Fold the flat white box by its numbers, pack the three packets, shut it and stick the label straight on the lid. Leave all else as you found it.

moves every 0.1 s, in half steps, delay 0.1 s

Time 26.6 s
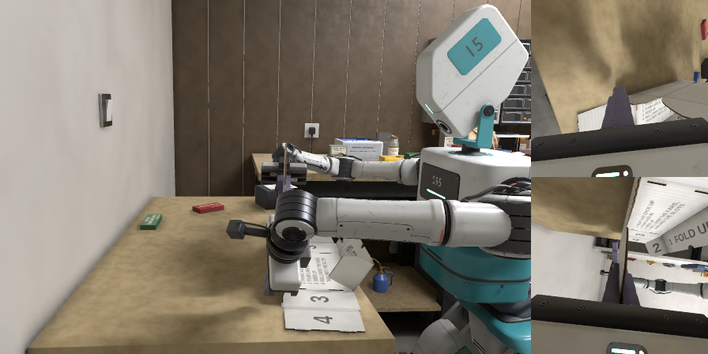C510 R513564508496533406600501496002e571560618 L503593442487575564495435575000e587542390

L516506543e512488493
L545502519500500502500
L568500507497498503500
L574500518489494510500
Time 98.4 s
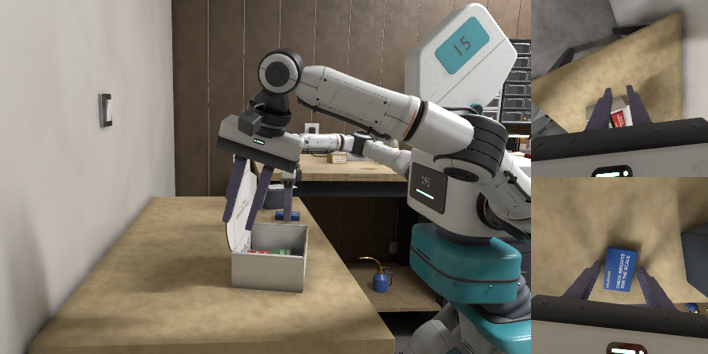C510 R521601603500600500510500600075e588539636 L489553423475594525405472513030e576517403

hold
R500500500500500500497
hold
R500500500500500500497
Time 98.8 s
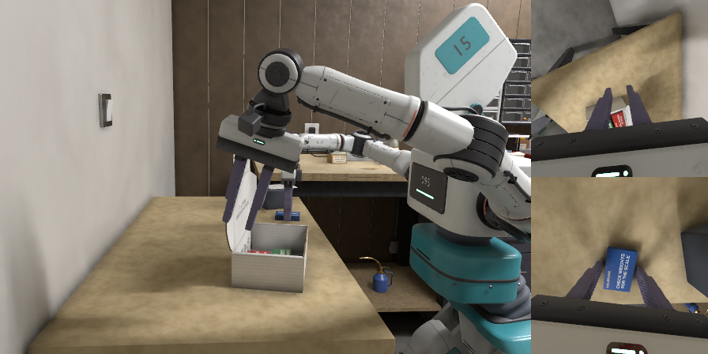C510 R521601603500600500510500600069e588539636 L489553423475594525405472513030e576517403

hold
R500498500500500500497
hold
R500500500500500500497
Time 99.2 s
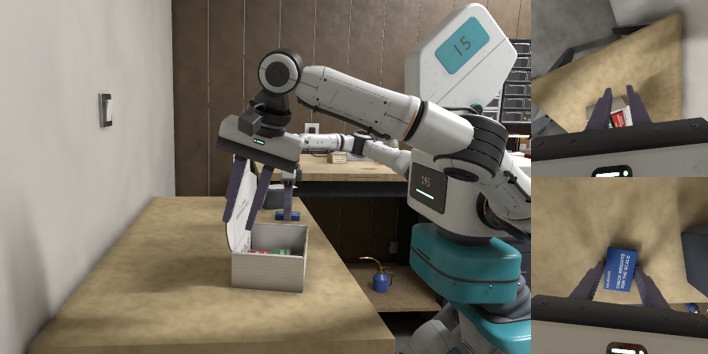C510 R521601603500600500510500600063e588539636 L489553423475594525405472513030e576517403

hold
R500500500500500500497
R500500500
R500500500500500500497
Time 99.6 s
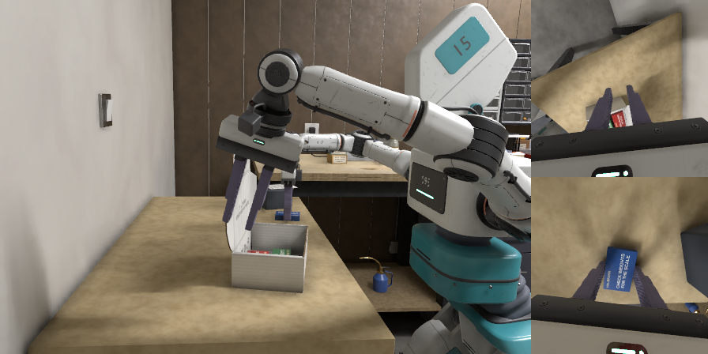C510 R521601603500600500510500600057e588539636 L489553423475594525405472513030e576517403

hold
R500500500500500500497
hold
R500500500500500500497
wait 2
R500478500
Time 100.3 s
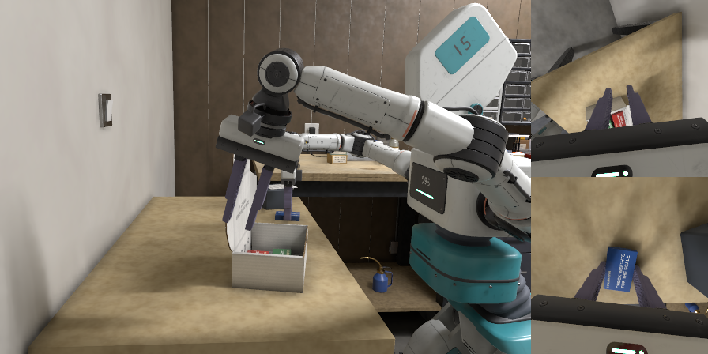C510 R521601603500600500510500600054e588539636 L489553423475594525405472513030e576517403

R500452500
R500424494
R498410483500500500497e489464485
R494422449e474456473
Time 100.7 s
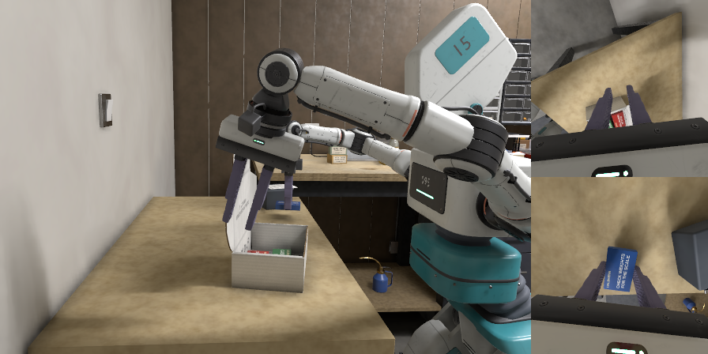C510 R521589602500600500510500600054e588536635 L489553423475594525405472513030e576517403

R491446413e460458461
R488472390e450464452
R488486382500502500500e448468446
R489494378e447470439
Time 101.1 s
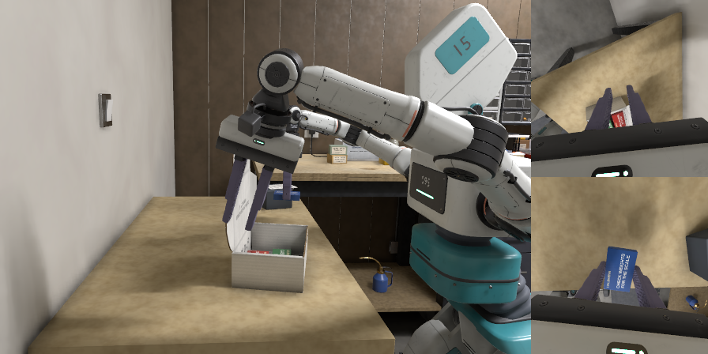C510 R519579582500600500510500599054e580527627 L489553423475594525405472513030e576517403

R487494377e447474433
R487494377e446476427
R487494377498502500500e450478420
R487494377e455480415
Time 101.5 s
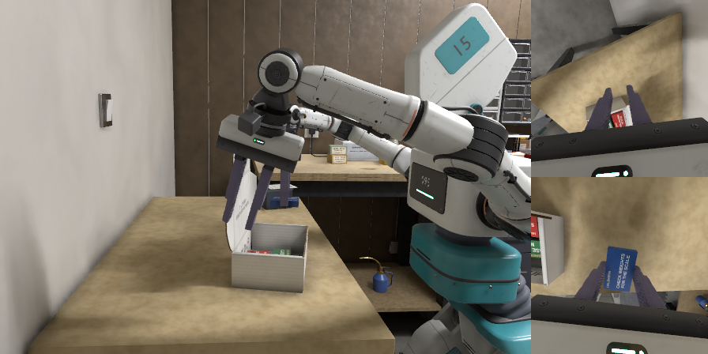C510 R516578556500600501511499599054e567521612 L489553423475594525405472513030e576517403

R487494377e459484407
R487494377e465488403
R489494378500500502500e470492398
R489494380500502502500e475496393
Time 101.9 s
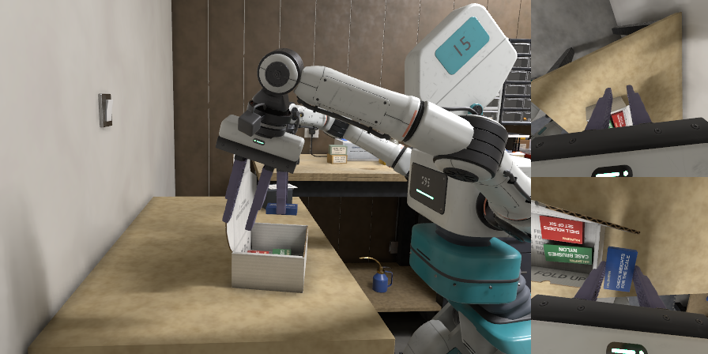C510 R512576529501600501512499599054e558517591 L489553423475594524405472513030e576517403

R487494379e483500387
R487494377e491506378
R486496383e502514377
R483512409
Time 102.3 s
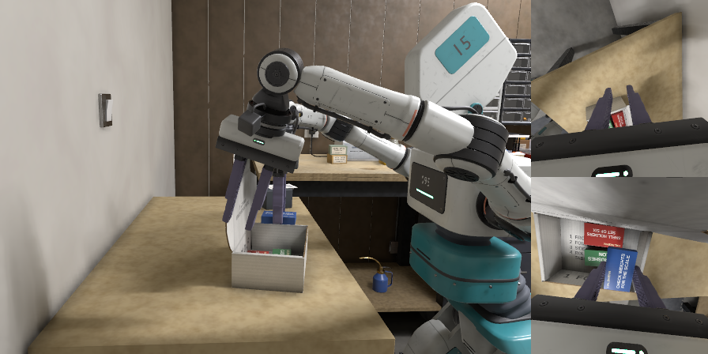C510 R510575502501600501513499599054e553518565 L489553423475594524405472513030e576517403

R482532442500502502500
R475558475
R472576495
R479572503
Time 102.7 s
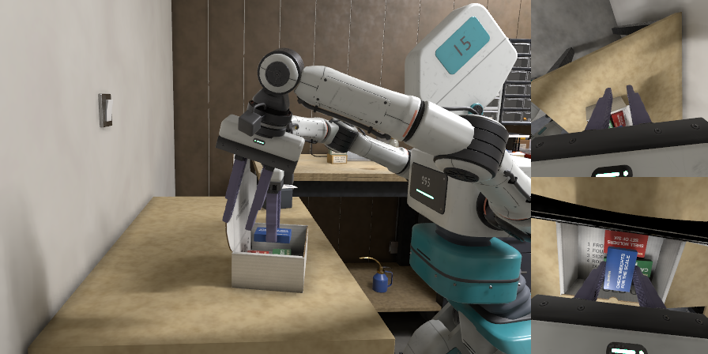C510 R505584491500600501514499599054e553524548 L489553423475594525405472513030e576517403

R489556503
R498536501
R500524500500500500513
R500512500
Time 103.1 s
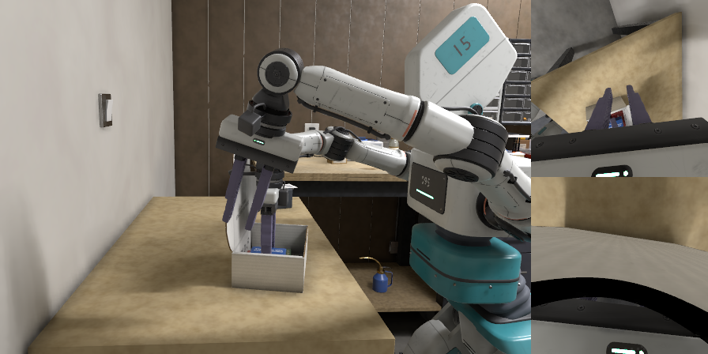C510 R503595491500600500513500599054e551530549 L489553423475594525405472513030e576517403

hold
hold
hold
hold
R500496500
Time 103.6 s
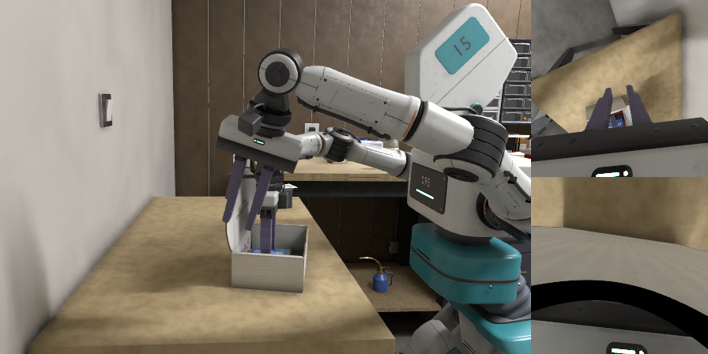C510 R503596491500600501514499599067e550531549 L489553423475594525405472513030e576517403

R500478500
R502456500
R511430499
R522412501498502500497
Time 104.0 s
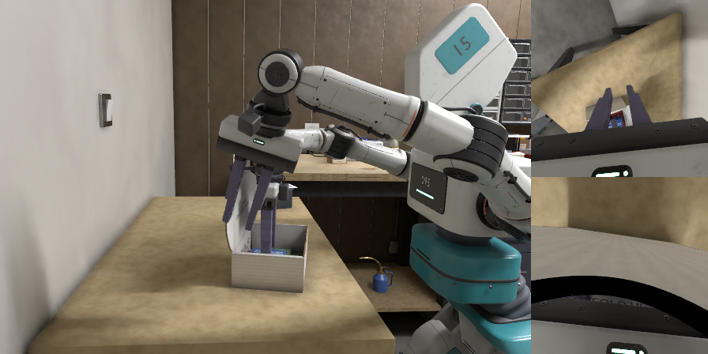C510 R504590491500600500514500599067e551529549 L489553423475594525405472513030e576517403

R528410519492516500500
R531418543484534500500e508442593 L499500504
R527434566475550500500e512450635 L496496517
R525448582471560499500e521464656 L493490535
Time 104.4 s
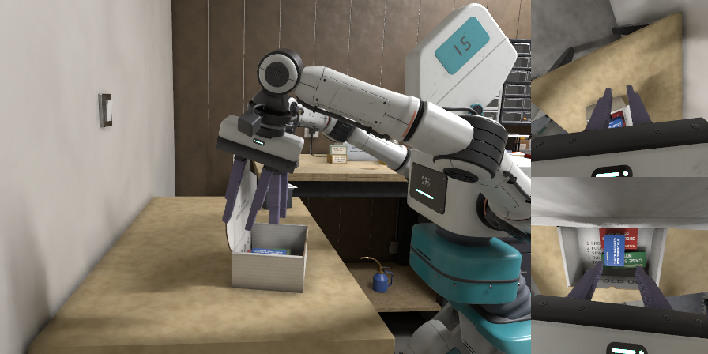C510 R510571497498600492531508595064e554518559 L489553424476594525405472513030e576517403

R523454590469566499497 L487482561
R523456590467568498500 L482478582
R518456587468566496497 L480476590e475478558
R508458584468566496500 L481478586
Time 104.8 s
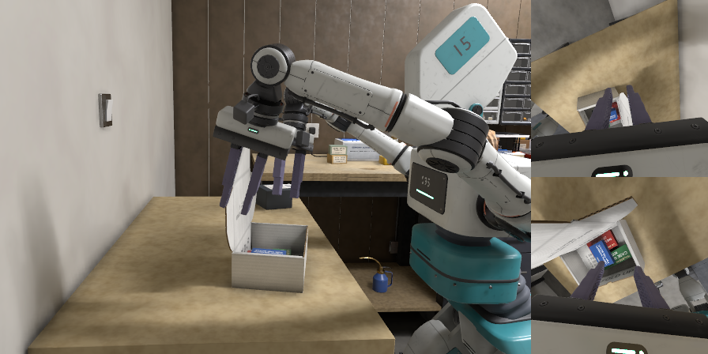C510 R515561516488595472571528564058e562512593 L486550438476594525405472513030e572515410

R483460578467564494497 L485482566
R455464571466562489500 L491488545
R430472559466556487497 L493494521
R417478545470546488500e504516516
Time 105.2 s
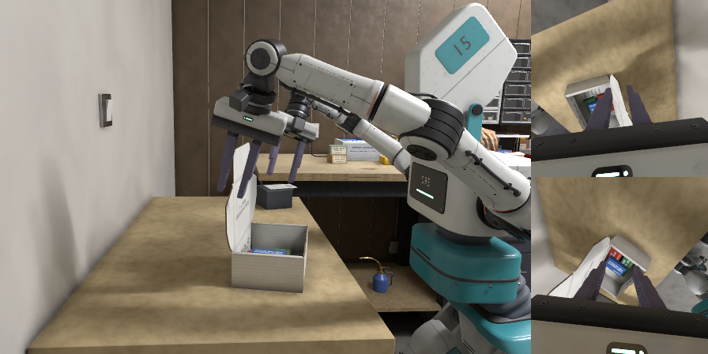C510 R509552533475587457593534516052e573515614 L484546452476594524405472513030e568512421

R428486534478534490497e496508501 L500500500
R449490522483524494500e496506501
R472494512490514498497
L500500500500498500500
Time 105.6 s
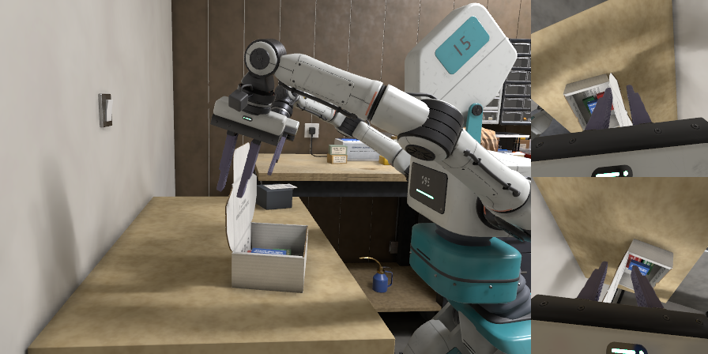C510 R495549540470581449595528488046e573518617 L484546452476594525405472513030e568512421

R498500500502500500497
hold
R500500500500500500497
hold
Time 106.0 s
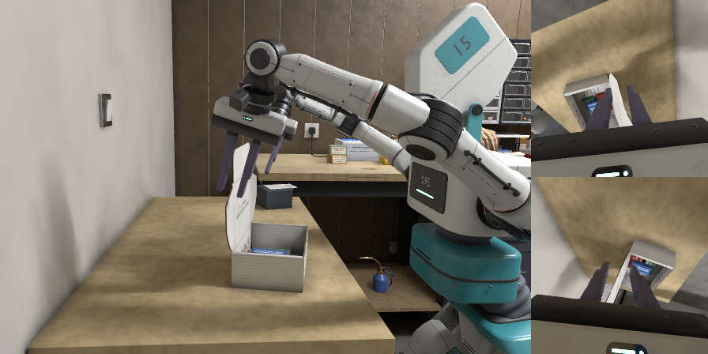C510 R495549540469581449595528487040e573518616 L484546452475594524405472513030e568511421

R502500500500500500497
hold
R500500500500500500497
hold
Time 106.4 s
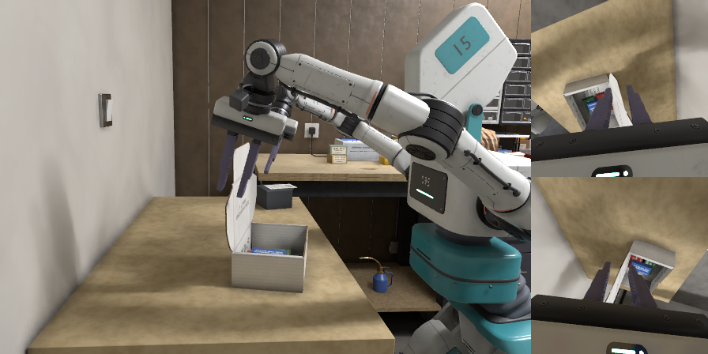C510 R495549540469581449595528487034e573518617 L484546452475594524405472513030e568511421

L500500500500500500504
R503500497500502502500 L500500498500498500500
R505500495497506503500 L503500495501494502500
R503510488498508501500 L505512497502492500500
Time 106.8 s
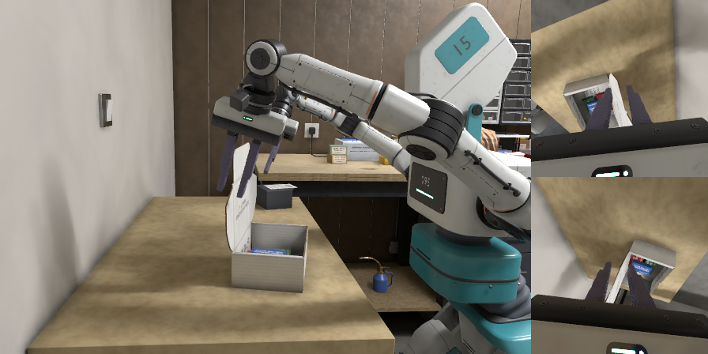C510 R495549539468580449595529486034e573518617 L484546452475594524405472511034e568511421

R499526479497508495500 L504530501501494494500
R493540471498506491500 L496546507500496490500
R489544470499502489466 L493552511500498490466
R490538475499500489500 L495544511500500492500
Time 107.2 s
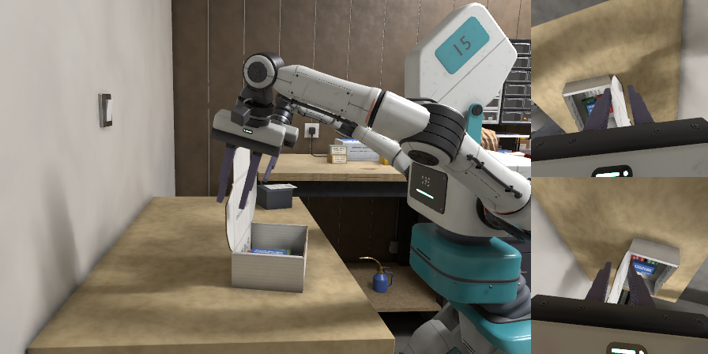C510 R495555535469580450595525481034e572519616 L484553452478595524403476507034e568513419

R492526482498500493500 L496532507500500494500
R500514490499500496500 L503518505500500494500
R511506497499500496500 L513508499499500496500
R515502498 L515500498499500498500
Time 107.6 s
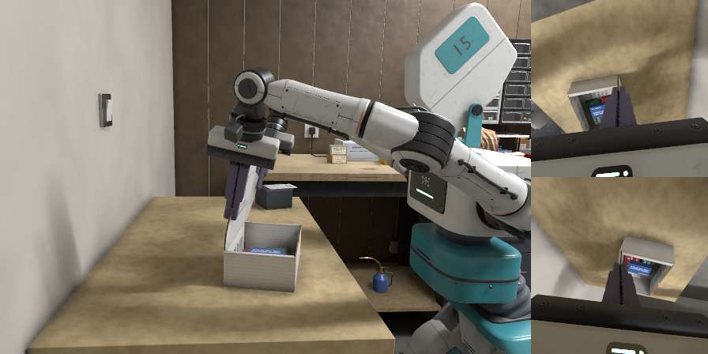C510 R494560531473582449596519480002e568521613 L484559454483596523402481507002e565516421

R517500498500500498500 L517500498499500498500
R517502498499508498500 L516502500500490498500
R517504496496522499500 L516502500505478497500
R522504493494538500500 L522504501507462498500
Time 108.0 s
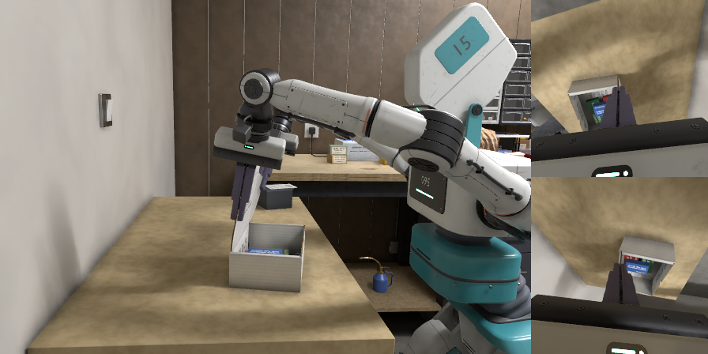C510 R497561531471581449595518475002e570521615 L487560453483596523402482502002e567515417

R525506490492552500500e538468514 L526504502509446498500e541478461
R526506486490562500500e537452499 L529504507511436497500e541474467
R525506482488566499500e528442480 L528504511512430495500e537474476
R522506477488568499500 L525504516511428497500e532472485
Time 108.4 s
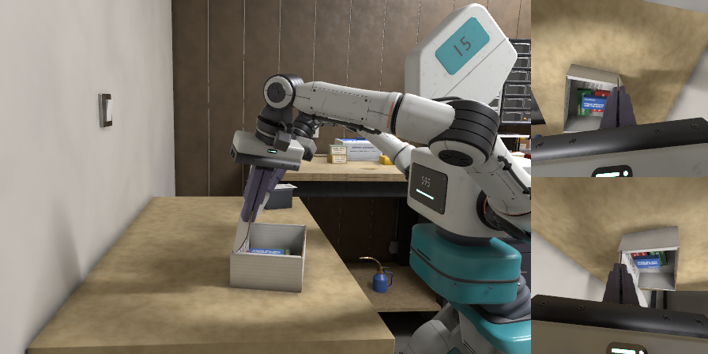C510 R502562529451577459576515437002e578514618 L493560454474594522409484460002e575512408

R519506474490568500500 L524504518511428497500e528472497
R515506473490568500500 L521504522512430495500e522468510
R511504472488568499500 L518502525511430497500e517466521
R509504471490564500500 L517502525513434497500e514466526
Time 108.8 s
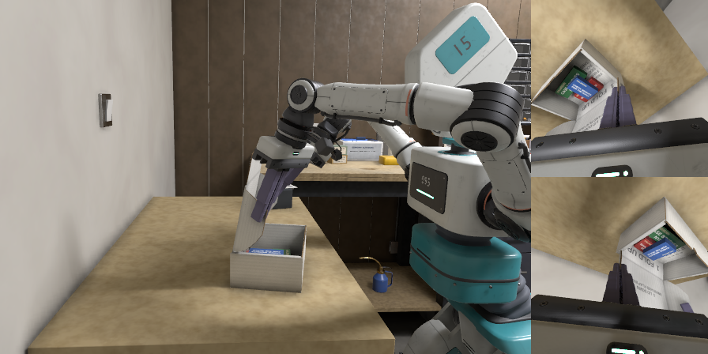C510 R506562523434574483534508406002e580499605 L498561458466593514443492418002e582506406

R507506473491558504500 L513504524512440501500e513472524
R508508477492550508500 L512506519511450505500e508486508
R509512480493540513500 L515510516512460511500e512496493
R512516484495528519500 L516514510510470517500e518502478
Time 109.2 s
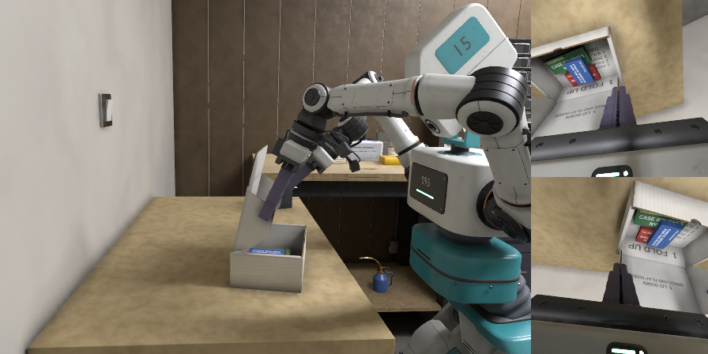C510 R508563518428569506493501400002e580489582 L501562463458591507481499402002e586500410

R515522491498518526500e504492435 L517518504508480525500e523510465
R518524494501510529500e491504444 L518522500507490529500e523518456
R517528498502504532500e486512441 L519526497505496530500e522526454
R517528498504502532500 L519526497505498530500e515532456
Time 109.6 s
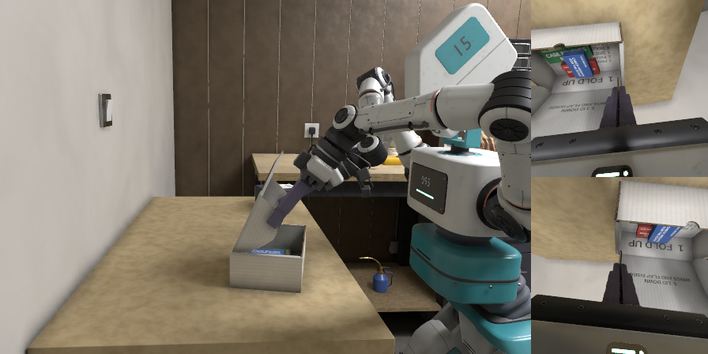C510 R511568516416552514482497402002e580488567 L505567464439579506493503400002e591502402

R515526500503502528500e488518431 L515524498503500528500e507534465
R510522500503502521500e478526447 L511520499503500521500
R504516499502502515500e475526467 L506514500503500513500
R502508499500502508500e483518485 L504508501501500504500
